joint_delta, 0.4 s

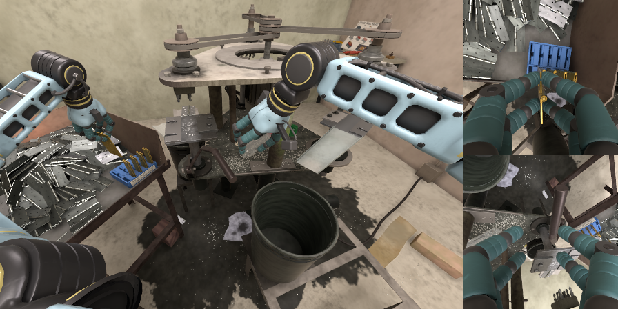R joints 109 -3 -87 66 110 -72 -70, 473 179 298, 9 44 -89, -78 58 21, 39, tips 19 -28 131, 19 28 131, -19 28 131, -19 -28 131. L joints 111 103 -87 96 -109 102 -7, 346 641 248, 14 30 -95, 98 7 16, 0, tips 18 6 130, 19 -6 130, -19 -6 130, -19 6 130. Torso joints 517. Base. Head 29 40. Camera 127 44 572, 67 36 -65, 48 -88 0

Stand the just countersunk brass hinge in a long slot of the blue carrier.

R500501500501500500500501t500500500i500501500m500500500r500500500 L422421451281509417329500t500481489i500527482m500526484r500472482 B500500500 E500500
